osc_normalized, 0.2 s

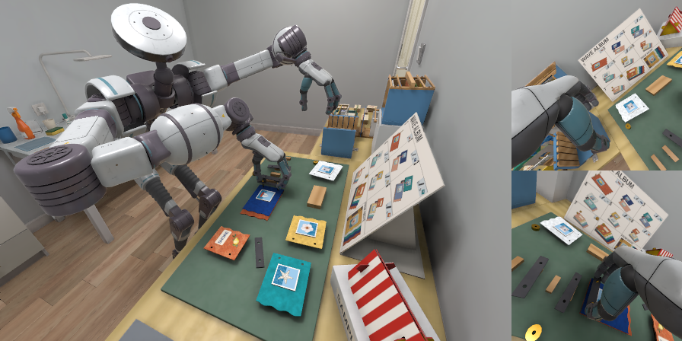R 670 -7 57, -1 -3 -100, 99 15 -1, 64, tips 21 16 153, 30 102 155, 6 98 153. L 700 276 230, 1 1 -100, -100 -4 -1, 77, tips 21 -9 153, 30 -106 154, 6 -106 155. Camera 1048 -542 506, -54 65 -53, 80 60 -7

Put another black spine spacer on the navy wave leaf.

[0.002, -0.001, -0.006, 0.000, 0.000, 0.000, 0.17, 0.000, 0.000, 0.000, 0.000, 0.000, 0.000, 0.000, 0.000, 0.000, 0.000, 0.000, 0.000, 0.000, 0.000, 0.000, -0.29, 0.000, 0.000, 0.000, 0.000, 0.000, 0.000, 0.000, 0.000, 0.000]
